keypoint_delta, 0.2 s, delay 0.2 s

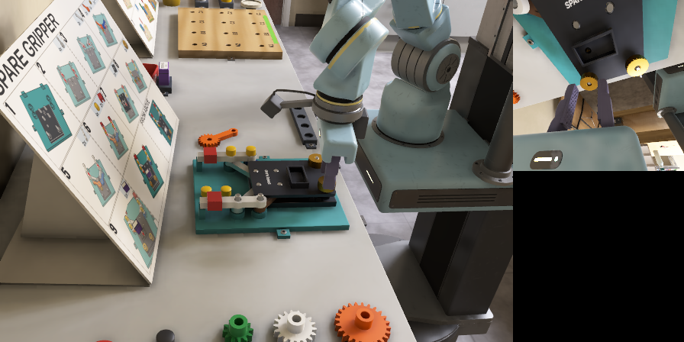R 134 423 657, 0 100 -1, 3 1 100, 31. Camera 1337, 4 55 83, 100 -7 0

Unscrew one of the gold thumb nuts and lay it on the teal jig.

R511500496464499516536499483
